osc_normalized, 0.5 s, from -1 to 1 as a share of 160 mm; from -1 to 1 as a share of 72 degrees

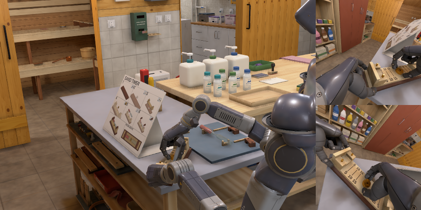R 595 -197 849, -1 -1 -100, 91 41 -1, 29, tips 15 25 124, 24 68 125, 6 68 125, -10 40 62, -21 40 57. L 571 -72 827, 15 -75 -64, -98 -20 0, 35, tips 15 -12 124, 15 -79 125, 6 -45 63, -10 -43 56, -22 -42 51. Base. Camera -52 979 1494, 49 -82 -31, -86 -50 -5

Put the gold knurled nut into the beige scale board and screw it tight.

[0.002, 0.001, 0.004, 0.001, 0.001, 0.752, 0.42, 0.000, 0.000, 0.000, 0.000, 0.000, 0.000, 0.000, 0.000, 0.000, 0.001, -0.001, 0.018, 0.000, 0.000, 0.000, 0.000, -0.002, -0.001, 0.000, 0.000, 0.000, 0.59, 0.000, 0.000, 0.000, 0.000, 0.000, 0.000, 0.000, 0.000, 0.000, 0.000, 0.000, 0.000, 0.000, 0.000, 0.000, 0.000, 0.000, 0.000]
